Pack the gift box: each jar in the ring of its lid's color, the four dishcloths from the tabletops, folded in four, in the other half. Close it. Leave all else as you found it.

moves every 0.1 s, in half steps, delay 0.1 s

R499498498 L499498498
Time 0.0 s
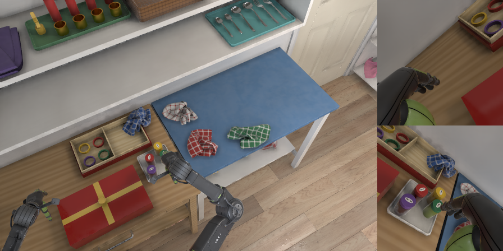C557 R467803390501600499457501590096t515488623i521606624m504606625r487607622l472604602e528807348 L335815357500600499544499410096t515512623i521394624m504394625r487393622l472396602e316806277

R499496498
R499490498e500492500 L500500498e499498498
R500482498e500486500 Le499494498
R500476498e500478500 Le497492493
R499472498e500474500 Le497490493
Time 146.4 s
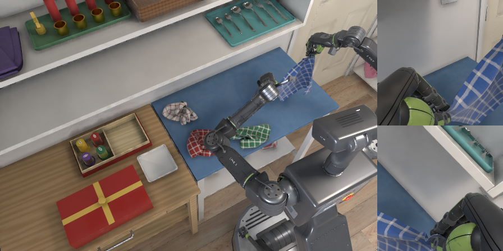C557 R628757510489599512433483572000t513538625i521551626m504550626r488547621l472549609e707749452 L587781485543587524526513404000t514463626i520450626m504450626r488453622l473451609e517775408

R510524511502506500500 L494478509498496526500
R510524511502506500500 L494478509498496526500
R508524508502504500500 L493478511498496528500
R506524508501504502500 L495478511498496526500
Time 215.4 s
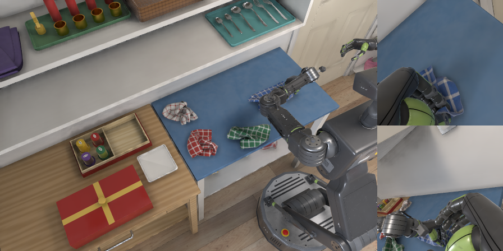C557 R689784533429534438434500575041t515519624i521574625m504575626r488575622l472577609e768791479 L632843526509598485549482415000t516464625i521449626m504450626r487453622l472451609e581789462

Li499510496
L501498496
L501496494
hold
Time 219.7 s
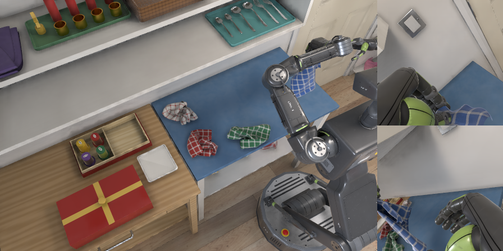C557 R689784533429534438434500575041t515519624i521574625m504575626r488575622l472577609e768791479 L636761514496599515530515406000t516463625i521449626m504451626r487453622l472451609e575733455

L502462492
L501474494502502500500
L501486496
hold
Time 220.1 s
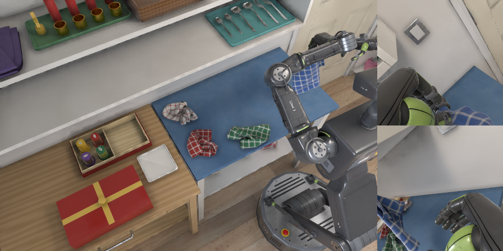C557 R689784533429534438434500575041t515519624i521574625m504575626r488575622l472577609e768791479 L637754513496599516528517405000t516463625i521449626m504451626r487453622l472451609e576728453

hold
hold
hold
hold
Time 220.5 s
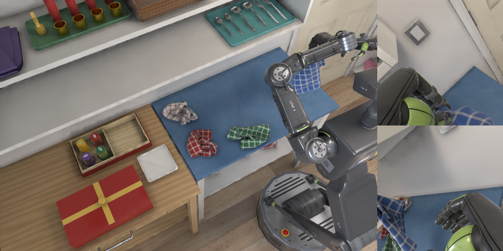C557 R689784533429534438434500575041t515519624i521574625m504575626r488575622l472577609e768791479 L637754513496599516528517405000t516463625i521449626m504451626r487453622l472451609e576728453

hold
hold
hold
hold
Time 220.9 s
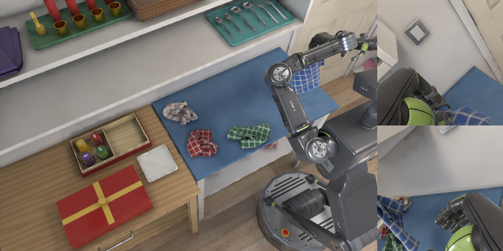C557 R689784533429534438434500575041t515519624i521574625m504575626r488575622l472577609e768791479 L637754513496599516528517405000t516463625i521449626m504451626r487453622l472451609e576728453

hold
hold
hold
hold
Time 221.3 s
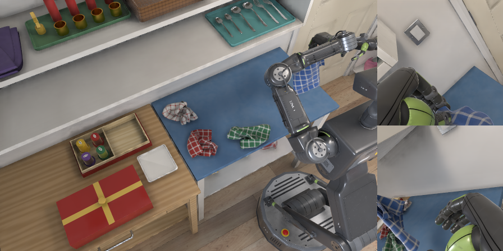C557 R689784533429534438434500575041t515519624i521574625m504575626r488575622l472577609e768791479 L637754513496599516528517405000t516463625i521449626m504451626r487453622l472451609e576728453

hold
hold
hold
hold
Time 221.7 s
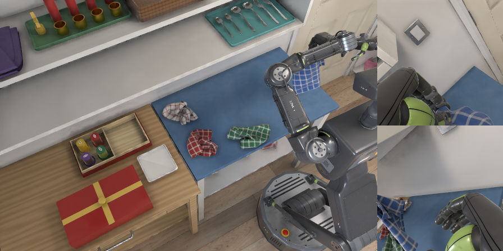C557 R689784533429534438434500575041t515519624i521574625m504575626r488575622l472577609e768791479 L637754513496599516528517405000t516463625i521449626m504451626r487453622l472451609e576728453

hold
hold
hold
hold
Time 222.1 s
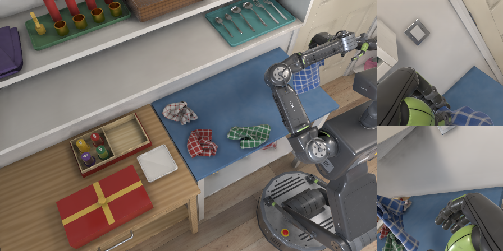C557 R689784533429534438434500575041t515519624i521574625m504575626r488575622l472577609e768791479 L637754513496599516528517405000t516463625i521449626m504451626r487453622l472451609e576728453

hold
hold
hold
hold
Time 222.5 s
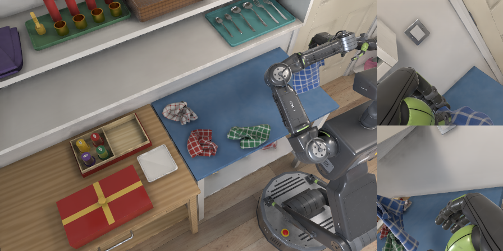C557 R689784533429534438434500575041t515519624i521574625m504575626r488575622l472577609e768791479 L637754513496599516528517405000t516463625i521449626m504451626r487453622l472451609e576728453

hold
hold
R485494492500502500500t500490500i500510500m500510499r500510500l500510500e494514501
R472488487500504502500e487528501
R463484483500504502500m500508500e483534502
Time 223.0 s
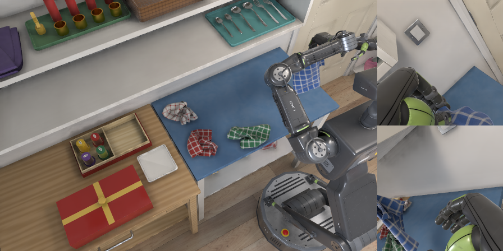C557 R688784533429534438434500576044t515518624i521576625m504576625r488577622l472579609e768792479 L637754513496599516528517405000t516463625i521449626m504451626r487453622l472451609e576728453

R457482480500504502500e485526505
R455480481500506502500e489516504
R455482481500506502500
R455480481500506502500
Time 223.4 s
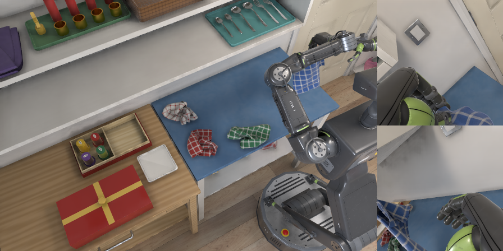C557 R679781530427533441437500578060t515509624i521584625m504585625r488585622l472587609e765797480 L637754513496599516528517405000t516463625i521449626m504451626r487453622l472451609e576728453

R455482479498506501500
R455482479498506500500
R455482481500506500500
R458482484500506502500
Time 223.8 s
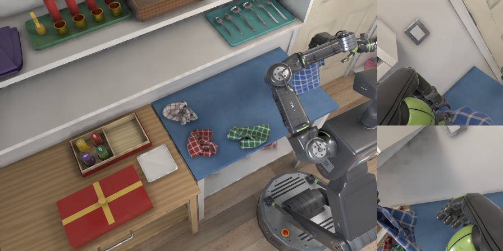C557 R670778526424532443440500580060t515509624i521584625m504585625r488585622l472587609e764796481 L637754513496599516528517405000t516463625i521449626m504451626r487453622l472451609e576728453

R462484485
R470488487500504502500
R480490489
R490494491
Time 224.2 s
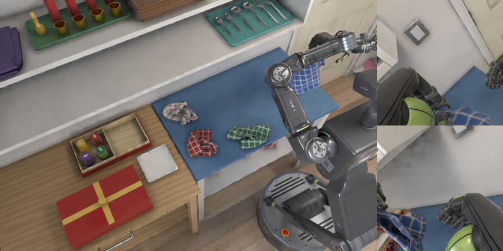C557 R662775524422531445443500582060t515509624i521584625m504585625r488585622l472587609e763795483 L637754513496599516528517405000t516463625i521449626m504451626r487453622l472451609e576728453

hold
hold
R499498498
Rt500507500i500494500m500494500r500494500l500493500
R494498490500504500500t500513500i500488500m500488500r500488500l500487500
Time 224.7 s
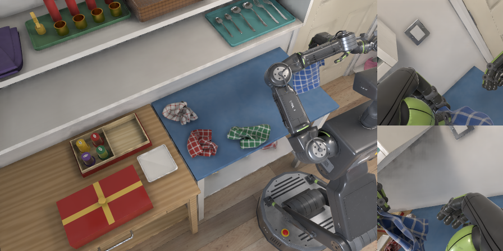C557 R661774523421530446443500583060t515509624i521584625m504585625r488585622l472587609e763794483 L637754513496599516528517405000t516463625i521449626m504451626r487453622l472451609e576728453

R490498483500506502500i500488500m500488500r500488500
R488496481497506503500t500504500i500499500m500500499r500495500l500496500
R488496481497506503500t500501500i500497500m500497500r500497500l500498500
R486498480497508503500t500501500i500499500
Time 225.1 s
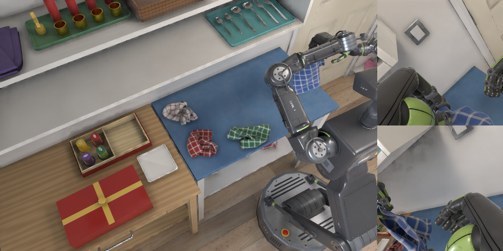C557 R659774520419529449447500585040t515520624i521575625m504575625r488574622l472575609e765794482 L637754513496599516528517405000t516463625i521449626m504451626r487453622l472451609e576728453

R486500480497508503500t500507499i500494500m500494500
R486500482t500502500i500499500m501500500e510490494
R486498482500502502500t500507499i500496499m500498499
R483500484t500498501i500501500m500501500
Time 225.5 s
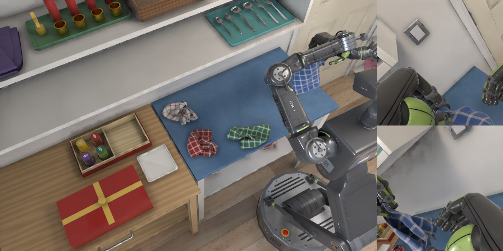C557 R656775517416526452450500587033t515524624i521571625m504572625r488572622l472574609e767792480 L637754513496599516528517405000t516463625i521449626m504451626r487453622l472451609e576728453

R481502485
R480502487
R482502488
R484502490
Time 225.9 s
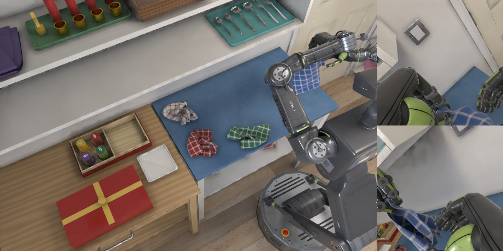C557 R652775515416526452451500587034t515523625i521571625m504572625r488572622l472574609e767791481 L637754513496599516528517405000t516463625i521449626m504451626r487453622l472451609e576728453

R484502490m500499500
R490500491
hold
hold
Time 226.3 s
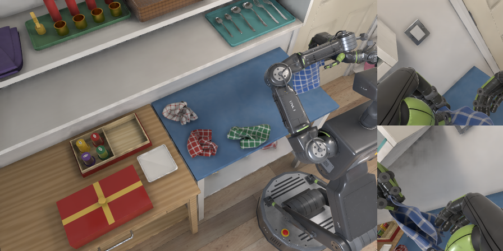C557 R650776514416526452451500587034t515522625i521571625m504571625r488572622l472574609e766791483 L637754513496599516528517405000t516463625i521449626m504451626r487453622l472451609e576728453

Rt500506499i500496500m500495500r500495500l500494500
hold
Rt500506500i500496500m500495500r500495500
R499498498i500496500m500495500r500495500l501495500
Rt500503500i500496500m500495500r500495500l501495500
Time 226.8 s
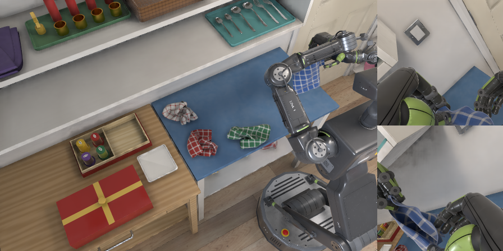C557 R650776514416526452451500587024t515528624i521568625m504566625r488567622l472568609e766791482 L637754513496599516528517405000t516463625i521449626m504451626r487453622l472451609e576728453

Rt500504500i500496500m500495500r500495500l500495500
Rt500505500i500496500m500495500r500495500l500495500
Ri500496500m500495500r500495500l500495500
Rt500504500i500496500m500495500r500495500l500495500
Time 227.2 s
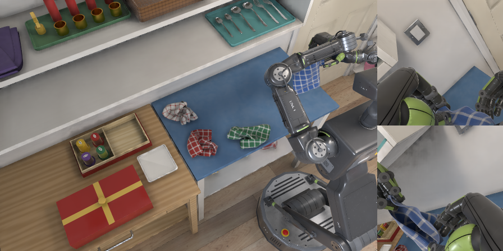C557 R650776514416526452451500587015t515532624i521563625m504560625r488561622l472562609e766791482 L637754513496599516528517405000t516463625i521449626m504451626r487453622l472451609e576728453

Rt500505500i500495500m500495500r500495500l500495500
Rt500505500i500495500m500495500r500495500l500495500
Rt500505500i500495500m500495500r500495500l500495500
Rt500505500i500495500m500495500r500495500l500495500
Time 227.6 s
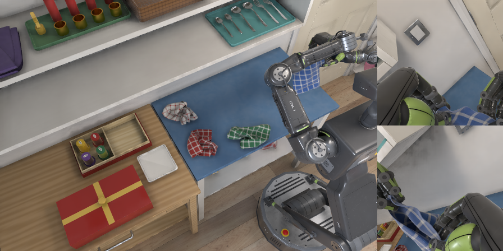C557 R650776514416526452451500587004t515537625i521558625m504554625r488555622l472556609e766791482 L637754513496599516528517405000t516463625i521449626m504451626r487453622l472451609e576728453

Rt500505500i500495500m500494500r500495500l500495500
Rt500506500i500495500r500495500
Rt500507499i500493499
Ri500495499
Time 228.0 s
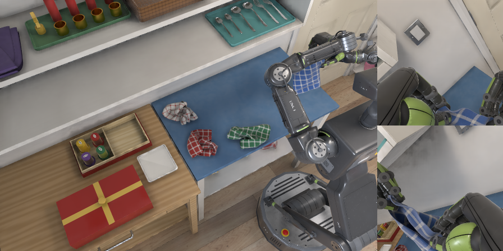C557 R650776514416526452451500587000t515540626i521554626m504549626r487549622l472550609e766791482 L637754513496599516528517405000t516463625i521449626m504451626r487453622l472451609e576728453

Rt500510497i500493498m501496498
Rt501516494i499491496m501494497
Rt501519493i499489496m501493497
Rt501519493
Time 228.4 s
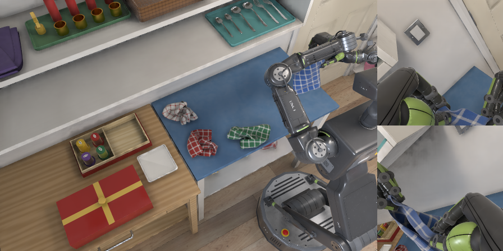C557 R650776514416526452451500587000t515540626i522553626m504549626r488547622l472549609e766791482 L637754513496599516528517405000t516463625i521449626m504451626r487453622l472451609e576728453

hold
hold
hold
hold
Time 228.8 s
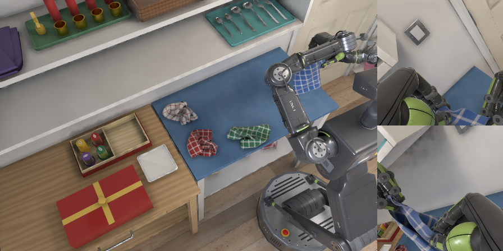C557 R650776514416526452451500587000t516541625i522552626m504548626r488547622l472549609e766791482 L637754513496599516528517405000t516463625i521449626m504451626r487453622l472451609e576728453

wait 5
Lt500484494i499510496m500506497
Lt500487495i499508497m500505497
Lt500489497i500507498m500504498
Lt500491497i500506498
Li500505498
Lt500491497
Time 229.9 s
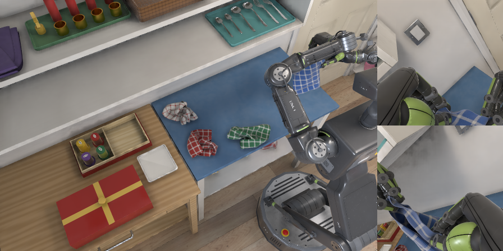C557 R650776514416526452451500587000t516541625i522552626m504548626r488547622l472549609e766791482 L637754513496599516528517405000t516464625i522450626m504451626r487453622l472451609e576728453

Lt500492498
hold
hold
R499500498 Lt500492498i499502499m500502499
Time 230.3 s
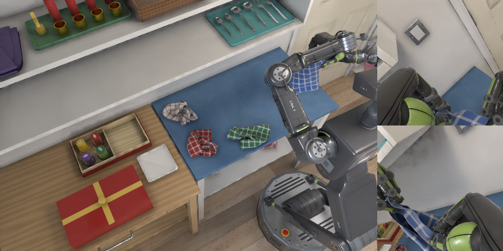C557 R650776514416526452451500587000t516541625i522552626m504548626r488547622l472549609e766791482 L637754513496599516528517405000t516465626i521452625m504451626r487453622l472451609e576728453

R497504497
R497508497
R497510497
R496510499 Lt500492498
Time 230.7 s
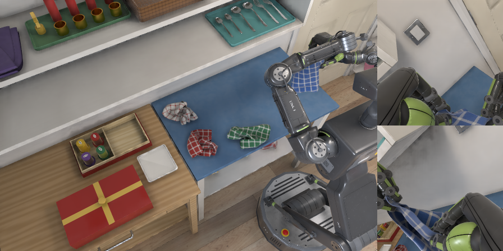C557 R649777514416526452451500587000t516541625i522553626m504548626r488547622l472549609e765792482 L637754513496599516528517405000t516466626i521452625m504451626r487453622l472451609e576728453

R496510499
R499498498500500500500 L499498498
hold
L499496496
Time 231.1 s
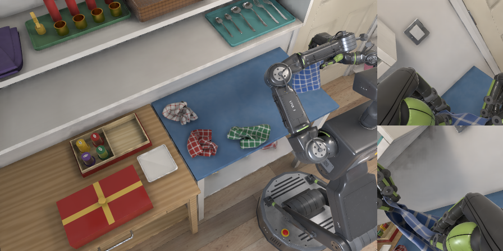C557 R649778514416525452451500587000t516541625i522553626m504548626r488547622l472549609e765793482 L637755513496599516528517405000t515466626i521452625m504452626r487453622l472451609e576728453

R499498496
hold
hold
hold
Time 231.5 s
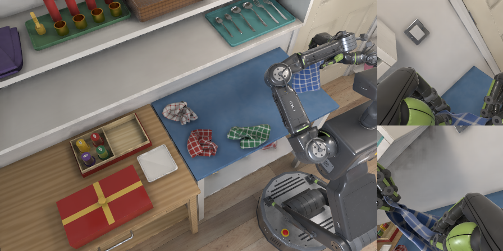C557 R649778514416525452451500587000t516541625i522553626m504548626r488547622l472549609e765793482 L637755513496599516528517405000t515466626i521452625m504452626r487453622l472451609e576728453

hold
hold
hold
Lt500494498i501499500m500499499r500497500l500498500
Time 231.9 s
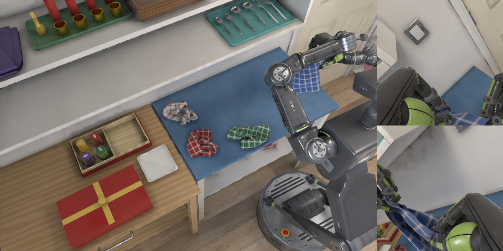C557 R649778514416525452451500587000t516541625i522553626m504548626r488547622l472549609e765793482 L637755513496599516528517405000t515466626i521452625m504452626r487453622l472451609e576728453

Lt500503499i501488503m500488501r499489501l498490502
Lt500513499i500478502m500478501r499477502l498478501
Lt500517499i500474501m500477500r500477500l500477500
Li500480499m500486498r501479499
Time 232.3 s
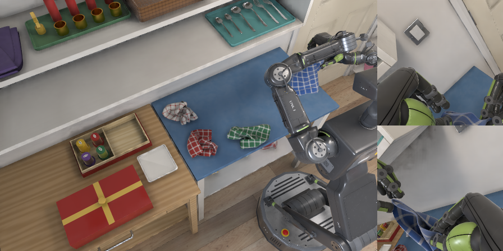C557 R649778514416525452451500587000t516541625i522553626m504548626r488547622l472549609e765793482 L637755513496599516528517405019t515472625i521439628m504437627r486438623l470437611e576728453

Li500488498m500490499r501489498l501491499
Ll501493499
hold
hold
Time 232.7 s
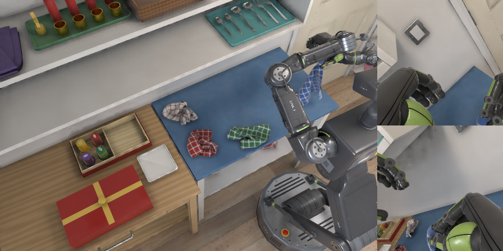C557 R649778514416525452451500587000t516541625i522553626m504548626r488547622l472549609e765793482 L637755513496599516528517405044t515483624i521423625m504424625r488423621l472422609e576728453

hold
hold
hold
hold
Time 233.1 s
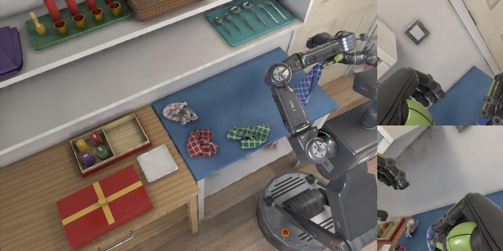C557 R649778514416525452451500587000t516541625i522553626m504548626r488547622l472549609e765793482 L637755513496599516528517405045t515484624i521423625m504423625r488423621l472420609e576728453

hold
hold
R499494498503502497500 L488496491501500496500
R500490498504502493500 L476494486500500492500
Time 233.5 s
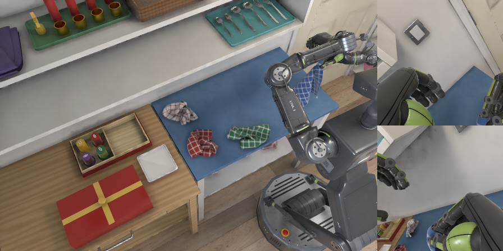C557 R649778514416525452451500587000t516541625i522553626m504548626r488547622l472549609e765793482 L637755513496599516528517405045t515484624i521423625m504423625r488423621l472420609e576728453

R499486496507500489500 L461492481499500487500
R499482496507500487500 L450490476499502485500
R500480498509500486500 L443490472500502484500
R500478498510500484500 L441492470500500482500
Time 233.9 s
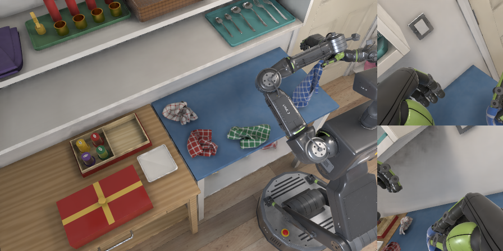C557 R650776514418535454451500587000t516541625i522553626m504548626r488547622l472549609e765788484 L628753509506599516529514405045t515484624i521423625m504423625r488423621l472420609e567731449

R499474496510500482500 L442496468499500479500
R497470493511500480500 L442502468499502477500
R496466493513500478500 L450512470502502474500e437542455
R494464492515502479500 L459522472505500470500
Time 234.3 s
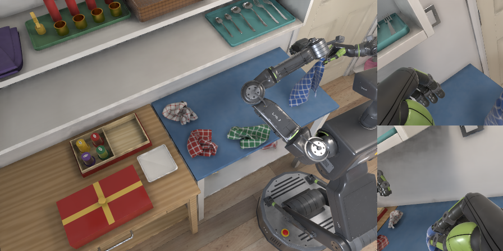C557 R650772514423547457451500587000t516541625i522553626m504548626r488547622l472549609e763785489 L618753503519597516530510405045t515484624i521423625m504423625r488423621l472420609e552739441

R492460490518502477500 L467530474505502468500
R490460489518502475500 L472536477506502466500
R488458489518502475500 L478540479508502465500
R489456487520502478500 L481546477508500465500
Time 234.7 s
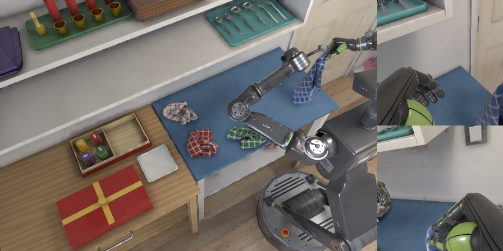C557 R649765513432564465452497588000t516542625i522553626m504547626r488547622l472549609e754781499 L612759498541589520531507405045t515484624i521423625m504423625r488423621l472420609e539752430

R487454485520500478500 L481548475508500465500
R487454487518500477500 L483546476508502465500
R487454487518502477500 L483548477508502467500
R487456487518502475500 L483548477508502467500
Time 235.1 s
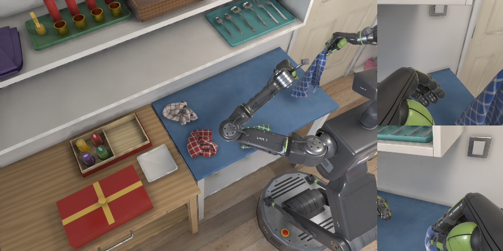C557 R647756511444579475452494588000t516542625i522553626m504547626r488547622l472549609e741772508 L609769494562574525532505405045t515484624i521423625m504423625r488423621l472420609e531768416

R489456487518502475500 L483548476508502465500
R489456487520502478500 L485548478508500465500
R489458487520502478500e457430507 L487546478506500466500
R489462487515502479500e468428497 L488542481507502471500e500518430
